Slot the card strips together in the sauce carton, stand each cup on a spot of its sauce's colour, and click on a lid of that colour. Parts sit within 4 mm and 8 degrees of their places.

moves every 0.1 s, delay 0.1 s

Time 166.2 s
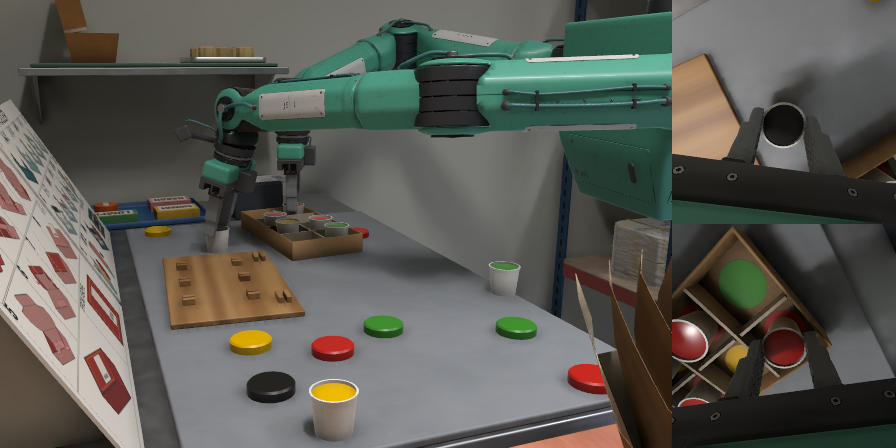C514 R478572579500600500506500600039e537492647 L448574535474596508530500596039e540512478

hold
hold
hold
R501499499500500500512
hold
hold
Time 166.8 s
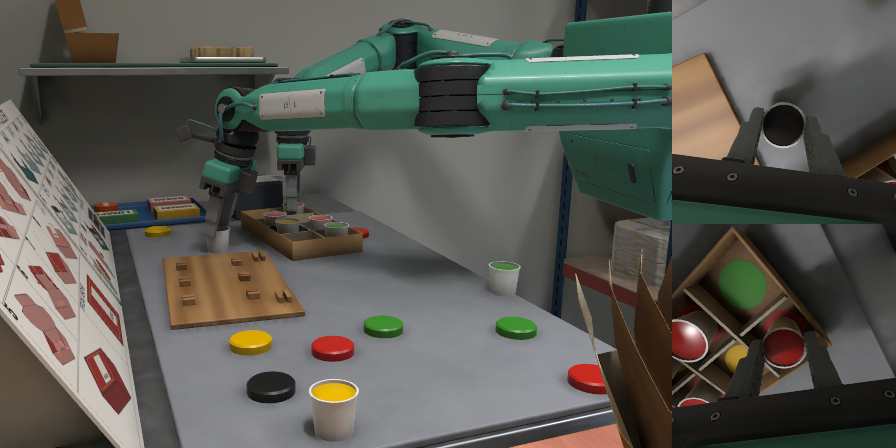C514 R478572579500600500506500600039e537492647 L448574534474596508529500596039e540512477

hold
R501495500 L502495499
R501488500 L502488499
R503479500 L505477498
R506472500 L511468498e499481488
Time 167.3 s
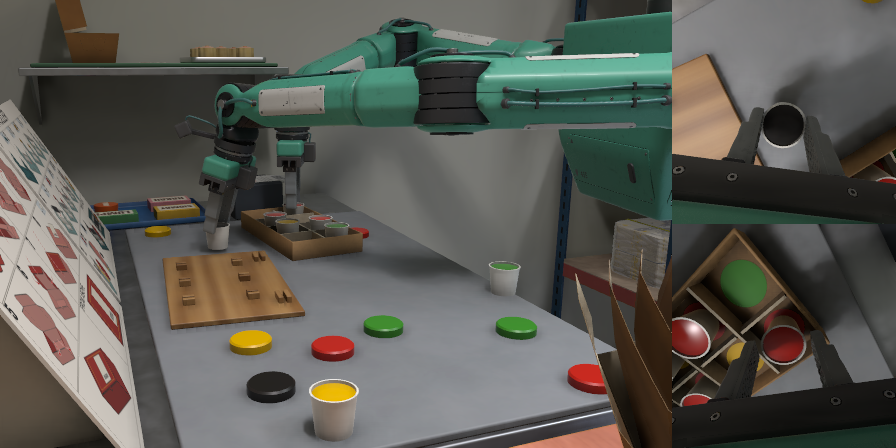C514 R479568579500600499506501600051e538490648 L448570535474596508530500596039e539510476

R515473503 L521465496e498476475
R525480506 L534470495e501476460
R530491507 L545480494e502481455
R526497506 L551489494e505485455
R518501504 L552498493e505491461
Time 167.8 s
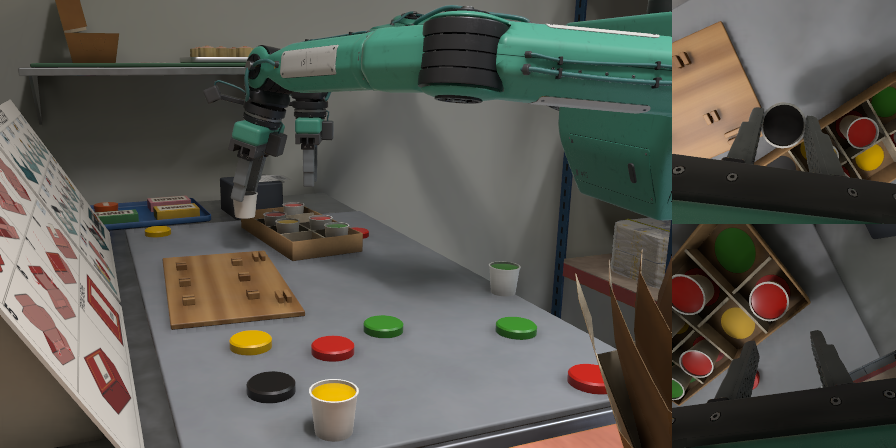C514 R490560582499600499506501600051e545488655 L466558532473596508529500596039e540498455

R509500502 L550504493e506495466
L543508494e505497475
R501499499 L533511496
L520509498
L510506499
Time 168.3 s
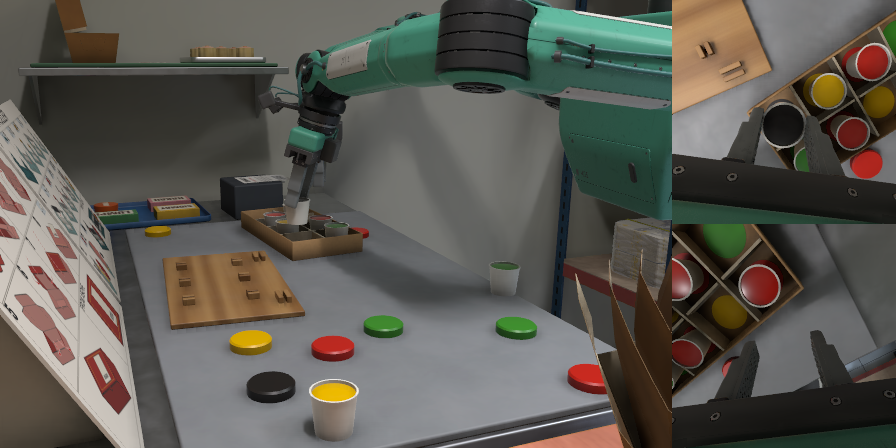C514 R492560582500600500506500600051e546488656 L485561530474596508530500596039e542496443

hold
hold
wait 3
L500499500
hold
hold
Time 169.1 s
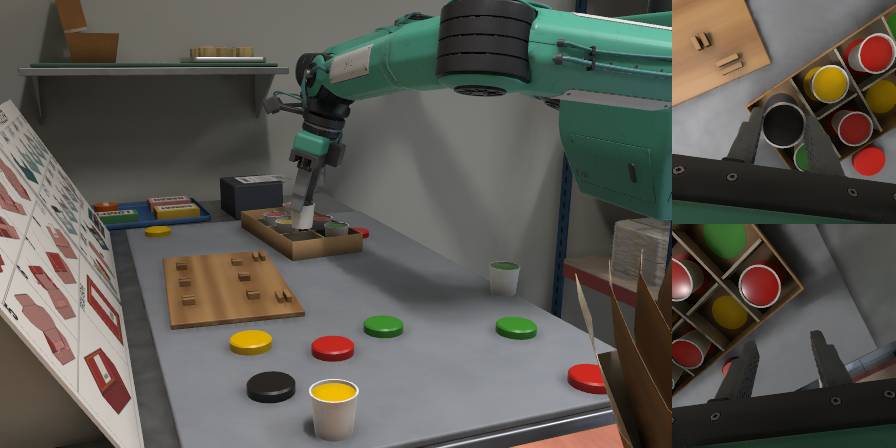C514 R491560582500600500506500600051e546488656 L485562530474596508530500596039e542496443

hold
L501509499
L501519500
L501523500
L501519499
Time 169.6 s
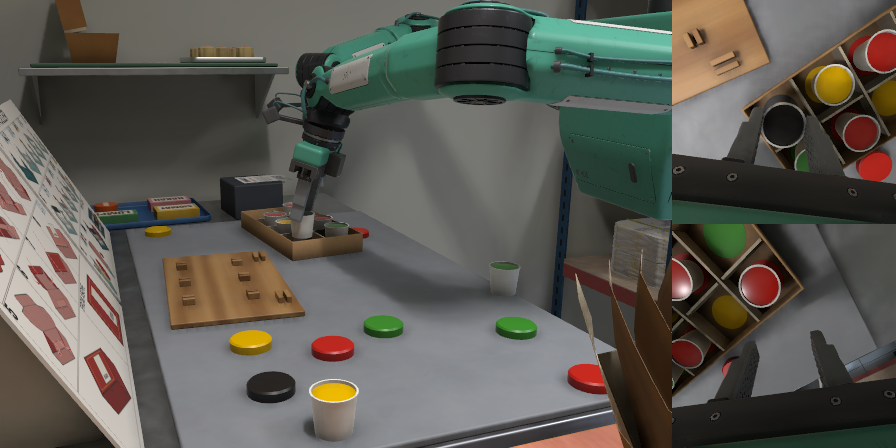C514 R491561582500600500506500600051e546488656 L485568530474596508530500596039e542500443

L502514499
L502509499
L501504499
hold
hold
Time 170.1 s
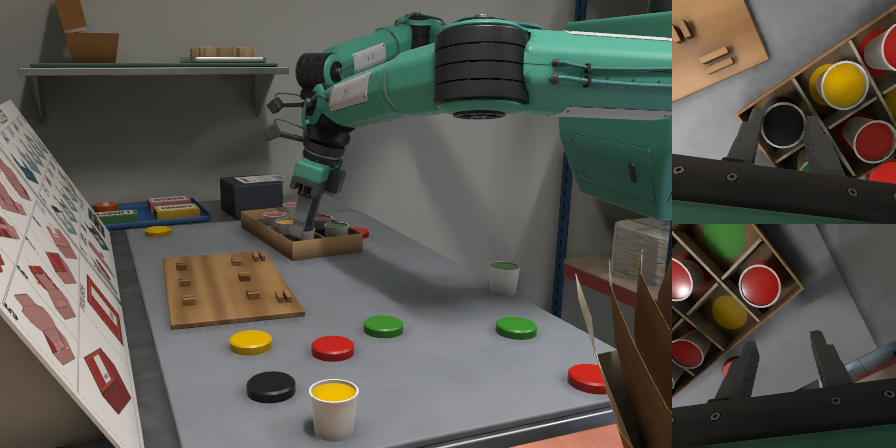C514 R492560582500600500506500600051e546488656 L485573530474596508530500596039e541503443

L501500500500500500512
hold
hold
hold
L501495499
L501488499
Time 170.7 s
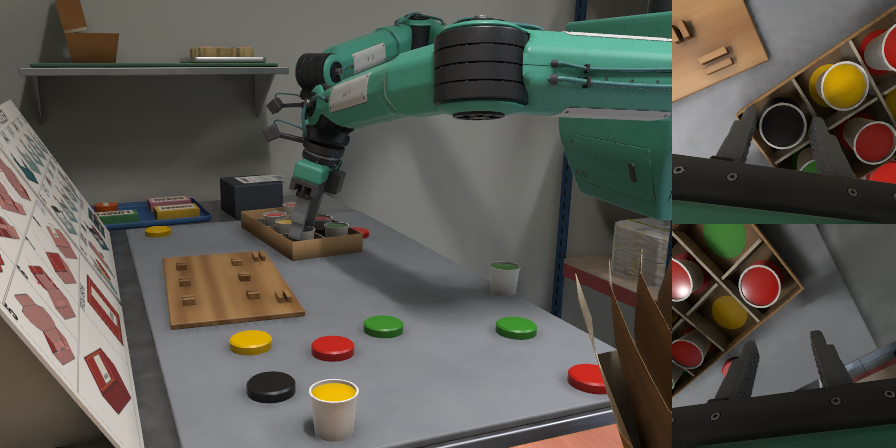C514 R491561582500600500506500600051e546488656 L485573530474596508530500596051e541503443

R505499493500500500505 L502479492500499501505e502487495
R513499482 L503472481500496501500e505482486
R521499469 L505473466500491500500e509482475
R526499460 L506483452500486500500e512490466
R530499455 L507492444500483500500e515494461
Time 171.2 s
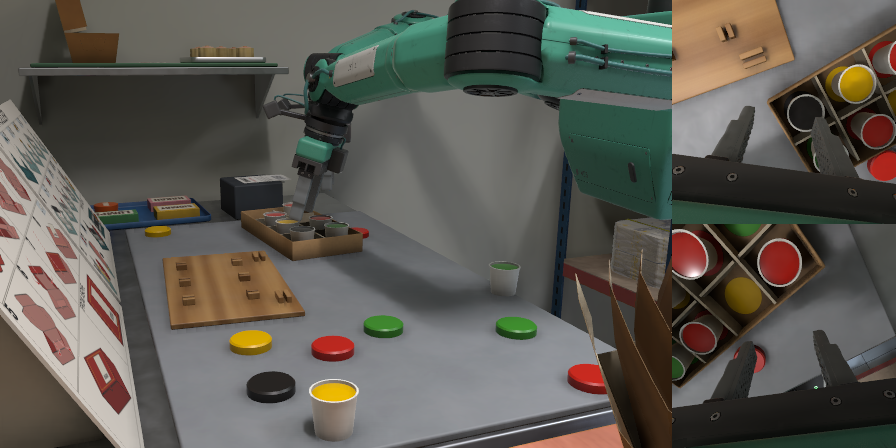C514 R499561571500600500506500600056e542486651 L486562517473596505518500598056e545495433

R531499454 L507497441500482500500e517495461
R531499454 L507499441500482500500e518496463
R531499454 L507499442500482500500e519499464
R531500454 L507499442500482500500e520499466
R532500454 L507499441500482499500e522500466
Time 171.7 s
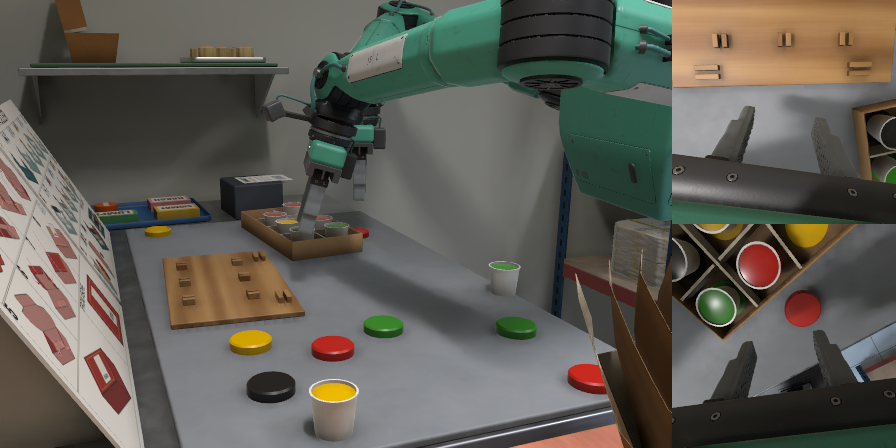C514 R512561550500600500506500600056e535482639 L489562490472596497489500599056e553493416

R532499454 L508499441500481499500e523502467
R532499454 L508499442500481500500e523501470
R531500455 L508500443500482500500e524500472
R531500455 L507499442500482500500e524501474
R531500454 L507499441500482500500e525504474
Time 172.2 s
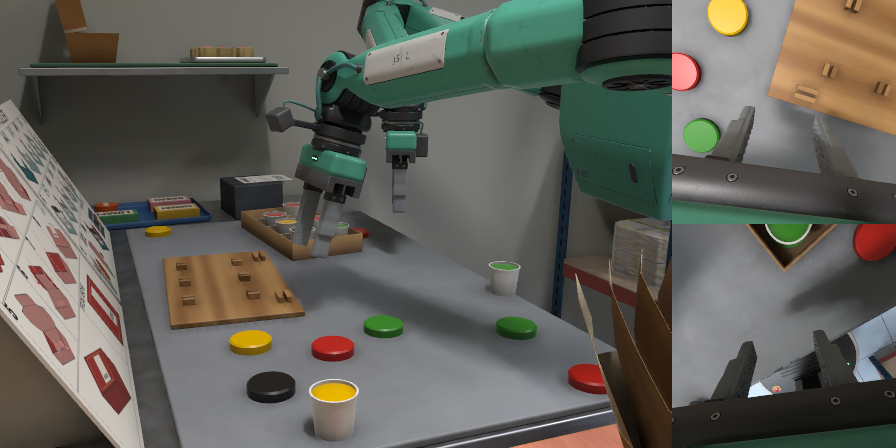C514 R528561526500600500506500600056e526478617 L492562460475596489457500590056e565493399

R531499454 L507498442499482500500e524503477
R531499455 L508499443499482500500e523502480
R531499455 L508499443499481500500e522502482
R531500455 L508499443500481500500e522503483
R531500455 L508499443500482500500e522504484
